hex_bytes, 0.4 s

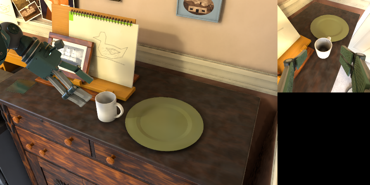R -196 557 768, 71 70 2, 2 1 -100, 114. Camera 1638, 0 60 80, 100 0 0

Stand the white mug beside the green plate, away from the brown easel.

7C17F68387F77F280B4EB
